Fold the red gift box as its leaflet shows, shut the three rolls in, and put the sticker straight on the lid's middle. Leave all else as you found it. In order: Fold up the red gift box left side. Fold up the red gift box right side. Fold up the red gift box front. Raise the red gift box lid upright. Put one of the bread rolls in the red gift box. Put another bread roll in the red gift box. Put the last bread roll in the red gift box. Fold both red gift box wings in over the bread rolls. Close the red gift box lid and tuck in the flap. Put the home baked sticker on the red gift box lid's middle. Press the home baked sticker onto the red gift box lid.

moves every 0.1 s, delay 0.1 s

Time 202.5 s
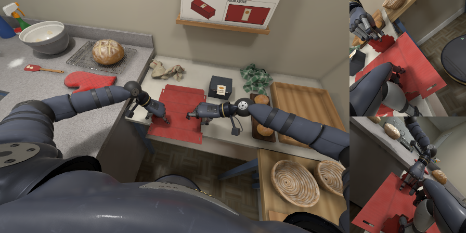C559 R528643324466594507408465518037t515511613i515583614m506543574r490540566l479539560e622584267 L481657333491600502402491520073t515512623i515392623m506456574r490460566l479461559e398588299

R495503501
R515495497
R529493495 Li501496498
R531495493t500500501
R529495493500502500500e517490481
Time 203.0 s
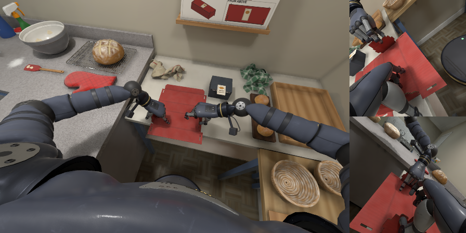C559 R529643323466594507408465518037t515511613i515583614m506543574r490540566l479539560e623584266 L481657333491600502402491520073t515512623i515392623m506456574r490460566l479461559e398588299

R524492492499505499500e517485483 Li501496498
R519486490499509497500
R515481487498513495500
R510480487497515495500
R506482488496516497500
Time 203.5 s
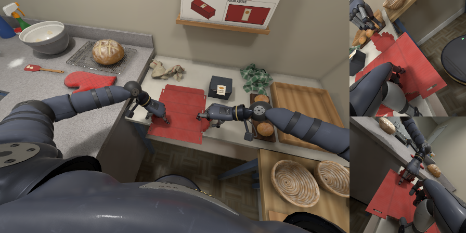C559 R541637318471595510410469531037t515510614i515583614m506543574r490540566l479539560e632575256 L481657333491600502402491520073t515512623i515392623m506456574r490460566l479461559e398588299

R503488490496517498500
R500493492495518499500
R498498493494518500500
R499501495494518501500
R499502496494518501500
